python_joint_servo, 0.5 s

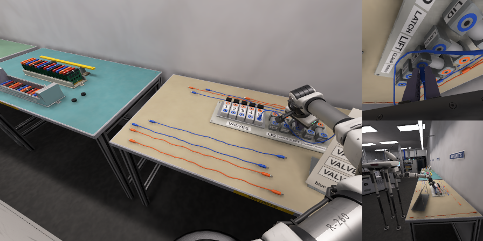R joints 49 101 -108 70 -105 65 -107, 931 -257 74, 38 -38 -84, 70 71 0, 10. Torso joints 656. Base. Camera 245 33 592, 67 29 -69, 39 -92 0
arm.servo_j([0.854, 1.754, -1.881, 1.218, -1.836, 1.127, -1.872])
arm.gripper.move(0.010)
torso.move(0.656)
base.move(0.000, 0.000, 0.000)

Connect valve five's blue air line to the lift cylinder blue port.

arm.servo_j([0.847, 1.733, -1.891, 1.203, -1.842, 1.115, -1.874])
arm.gripper.move(0.000)
